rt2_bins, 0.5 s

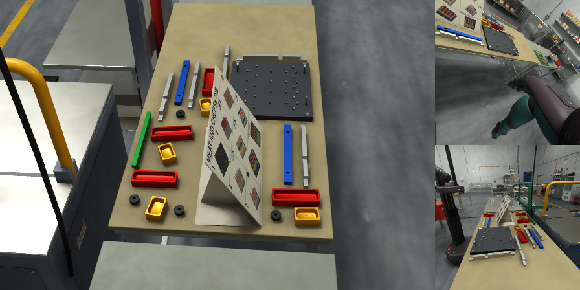R 348 -298 1082, 0 0 -100, 100 0 0, 96, tips 15 -12 123, 21 106 124, 4 106 125, -13 107 122, -28 104 102. Base. Camera -42 1011 2058, 54 -47 -70, -68 -74 -3

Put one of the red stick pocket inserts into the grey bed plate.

0 128 127 128 128 128 128 0 128 128 128 128 128 128 128 128 128 128 128 128 128 128 128 213 69 160
